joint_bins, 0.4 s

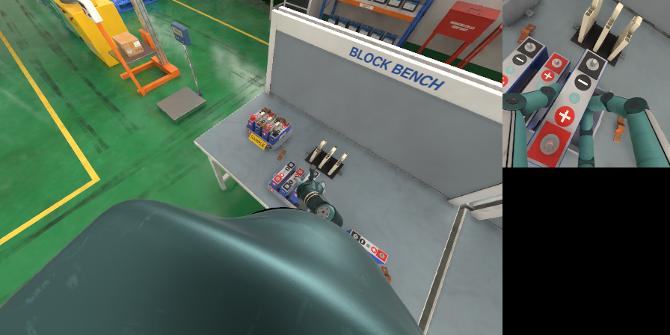R joints 22 -7 123 54 -88 72, 465 -24 150, 66 -1 -75, -11 -99 -9, 28, tips 0 -44 152, 10 6 144, -10 6 144. Torso joints 764. Base. Camera 87 36 821, 41 27 -87, 55 -84 0

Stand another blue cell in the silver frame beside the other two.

128 123 108 129 143 110 22 128 128 128 129 128 128 127 128 128 128 128 128 128
